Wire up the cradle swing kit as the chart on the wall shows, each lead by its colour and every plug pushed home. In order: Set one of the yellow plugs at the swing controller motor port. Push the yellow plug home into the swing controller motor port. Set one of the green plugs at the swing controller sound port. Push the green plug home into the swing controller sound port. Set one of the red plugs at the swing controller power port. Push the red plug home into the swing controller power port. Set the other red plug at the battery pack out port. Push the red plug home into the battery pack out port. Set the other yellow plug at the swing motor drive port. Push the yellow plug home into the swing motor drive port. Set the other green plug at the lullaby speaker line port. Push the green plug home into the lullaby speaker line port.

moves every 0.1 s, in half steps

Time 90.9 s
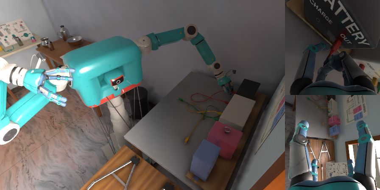C541 R422584364583553514523489403126t500427623i572500623m500572623r428500623e343618350 L635696467552573455556431454000t500484598i520500623m500515574r480500624e565605521

Li503500501
hold
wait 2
L485480505500502500500r500500499
L469464505500504500500
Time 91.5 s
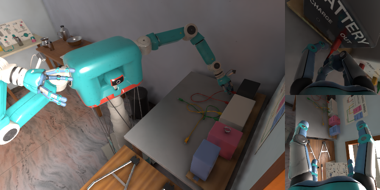C541 R422584364583553514523489403126t500427623i572500623m500572623r428500623e343618350 L634694468552573455555431453000t500484598i521500623m500516573r479500624e565604522

L450456491500510500500
L436458475500520500500r499500500
L431464463500528500500
L431472456500532500500
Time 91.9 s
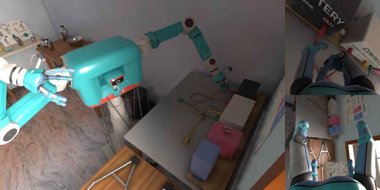C541 R422584364584553514523489403126t500427623i572500623m500572623r428500623e343618350 L621686463546572449549431446000t500484597i521500623m500515574r479500623e562595527

L433480452500534500500
L435484449500536500500
L436488447502538501500
L437488446502538501500
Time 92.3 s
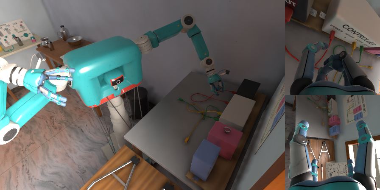C541 R422584364583553514523489403126t500427623i572500623m500572623r428500623e343618350 L607683451531573439533431435000t500484598i521500623m500516573r478500623e562592526

L440490445499536502500
L440494445499536502500
L441496443500536500500
L442496441500538500500
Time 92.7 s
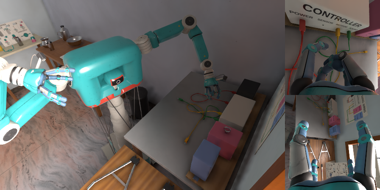C541 R422584364583553514523488403126t500427623i572500623m500572623r428500623e343618350 L594682439513573433514432428000t500484597i521500623m500515574r478500623e563593521

L440498440500538500500
L442500441500536500500
L443502440500536500500
L443504440500536500500
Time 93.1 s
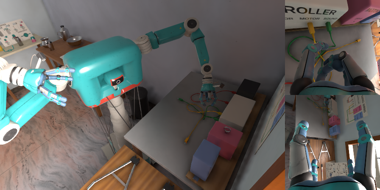C541 R422584364584553514523489403126t500427623i572500623m500572623r428500623e343618350 L581683426494573432494432427000t500484598i521500623m500516574r478500623e566595512

L441506439501536498500
L442508437501534498500
L443508435500534500500
L442512437500534500500
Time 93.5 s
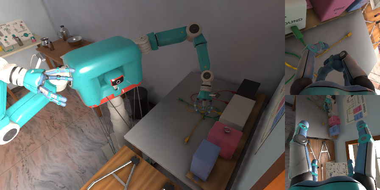C541 R422584364584553514523489403126t500427623i572500623m500572623r428500623e343618350 L568685412477574436475432431000t500484598i521500623m500516573r478500623e567599499

L442514434500532500500
L442518434500530500500
L447522437500524500500e489526426
L453526443501518498500
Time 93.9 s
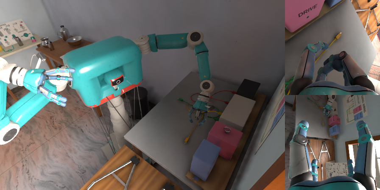C541 R422584364584553514523489403126t500427623i572500623m500572623r428500623e343618350 L555690398463574443460432438000t500484597i521500623m500516574r478500623e566605484

L461526456501512498500
L472524469
L486514485
hold
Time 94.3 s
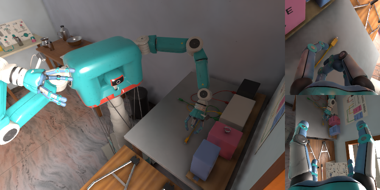C541 R422584364583553514523489403126t500427623i572500623m500572623r428500623e343618350 L549695390461574446457433440000t500484598i521500623m500516573r478500623e564609475

L500496500
hold
L497498501
L490512494500502500500
L481528486500504500500
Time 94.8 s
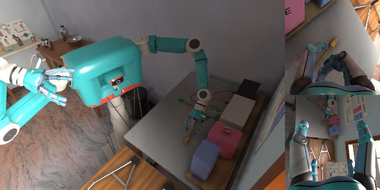C541 R422584364584553514523488403126t500427623i572500623m500572623r428500623e343618350 L549696390461574446456433440000t500484597i521500623m500516574r478500623e564610474

L476536481
L477536479498504499500
L481528481
L485520486500502500500
